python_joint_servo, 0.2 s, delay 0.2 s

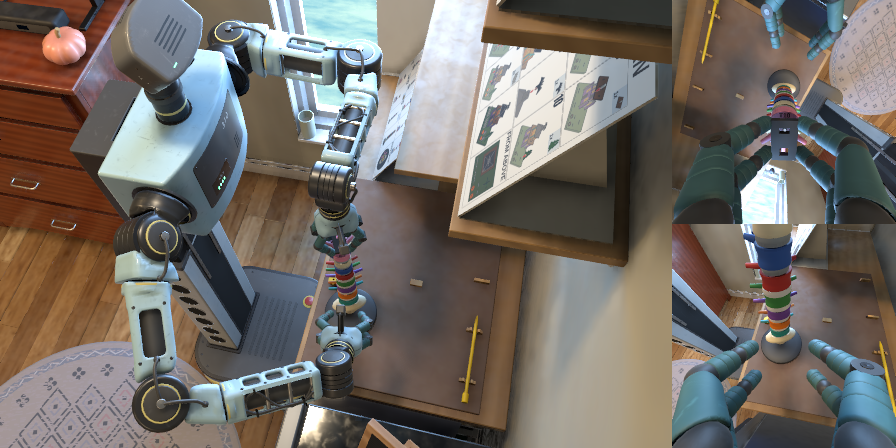R joints 40 67 -61 102 115 -64 5, 399 -195 1006, -12 70 -71, 99 17 0, 51, tips 18 -34 131, 19 33 131, -19 34 131, -19 -33 131. L joints 88 5 -83 97 89 -96 117, 366 -74 1147, 0 0 -100, -90 -43 1, 22, tips 19 20 130, 19 -19 131, -19 -19 131, -19 19 131. Torso joints 853. Base. Camera 589 -631 2257, -19 47 -87, 97 24 -8
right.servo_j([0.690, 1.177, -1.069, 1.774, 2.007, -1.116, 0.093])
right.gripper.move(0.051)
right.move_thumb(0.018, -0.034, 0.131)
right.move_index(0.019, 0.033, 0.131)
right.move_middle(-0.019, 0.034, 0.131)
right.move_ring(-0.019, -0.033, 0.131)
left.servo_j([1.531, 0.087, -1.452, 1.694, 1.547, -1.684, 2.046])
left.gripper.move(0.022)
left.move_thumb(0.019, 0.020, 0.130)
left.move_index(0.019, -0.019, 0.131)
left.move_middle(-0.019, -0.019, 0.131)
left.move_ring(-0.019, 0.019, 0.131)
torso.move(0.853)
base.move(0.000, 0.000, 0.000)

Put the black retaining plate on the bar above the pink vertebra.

right.move_index(0.019, 0.034, 0.131)
left.servo_j([1.514, 0.089, -1.470, 1.699, 1.528, -1.668, 2.048])
left.gripper.move(0.008)
left.move_thumb(0.019, 0.009, 0.127)
left.move_index(0.019, 0.000, 0.123)
left.move_middle(-0.019, 0.000, 0.124)
left.move_ring(-0.019, 0.000, 0.124)
